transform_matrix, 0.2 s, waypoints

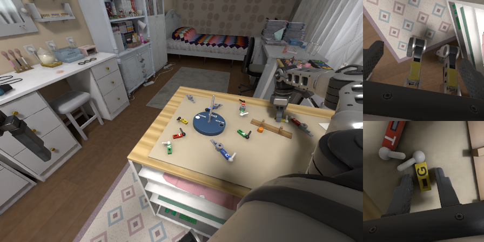R 252 -725 24, -28 -8 -96, -27 96 0, 33. L 378 142 228, 0 0 -100, 0 -100 0, 110. Base. Head -34 41. Camera 109 -48 441, 62 -43 -66, -57 -82 0
right matrix: -0.921 -0.269 -0.281 0.252 -0.258 0.963 -0.075 -0.725 0.291 0.003 -0.957 0.024; gripper: 0.033
left matrix: 1.000 0.001 0.000 0.378 0.001 -1.000 -0.001 0.142 0.000 0.001 -1.000 0.228; gripper: 0.110
base: 0.000 0.000 0.000
head: -0.602 0.721

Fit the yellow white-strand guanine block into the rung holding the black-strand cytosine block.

right matrix: -0.921 -0.269 -0.280 0.252 -0.258 0.963 -0.075 -0.725 0.290 0.003 -0.957 0.024
head: -0.600 0.722
